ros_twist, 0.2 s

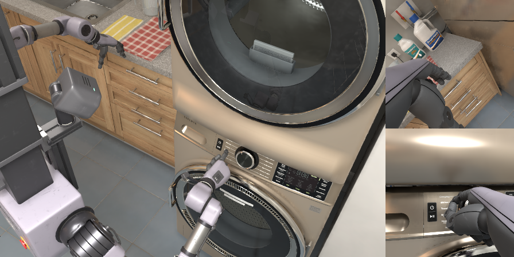R 607 -171 923, 55 57 -62, 83 -27 49, 0, tips 33 78 94, 26 110 121, 5 40 64, -11 38 59, -27 36 54. L 592 425 1092, 0 0 -100, -100 0 0, 96, tips 15 12 123, 26 -105 124, 5 -106 125, -16 -106 122, -40 -102 103. Base. Camera -160 -807 2175, 49 48 -73, 71 -70 1

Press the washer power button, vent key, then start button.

right_twist: {linear: {x: 0.000, y: 0.000, z: 0.000}, angular: {x: 0.00, y: 0.00, z: 0.00}}
right_gripper: {position: 0.000}
right_thumb: {thumb_x: 0.000, thumb_y: 0.000, thumb_z: 0.000}
right_index: {index_x: 0.000, index_y: 0.000, index_z: 0.000}
right_middle: {middle_x: 0.000, middle_y: 0.000, middle_z: 0.000}
right_ring: {ring_x: 0.000, ring_y: 0.000, ring_z: 0.000}
right_little: {little_x: 0.000, little_y: 0.000, little_z: 0.000}
left_twist: {linear: {x: 0.000, y: 0.000, z: 0.000}, angular: {x: 0.00, y: 0.00, z: 0.00}}
left_gripper: {position: 0.096}
left_thumb: {thumb_x: 0.000, thumb_y: 0.000, thumb_z: 0.000}
left_index: {index_x: 0.000, index_y: 0.000, index_z: 0.000}
left_middle: {middle_x: 0.000, middle_y: 0.000, middle_z: 0.000}
left_ring: {ring_x: 0.000, ring_y: 0.000, ring_z: 0.000}
left_little: {little_x: 0.000, little_y: 0.000, little_z: 0.000}
cmd_vel: {linear: {x: 0.000, y: 0.000}, angular: {z: 0.00}}
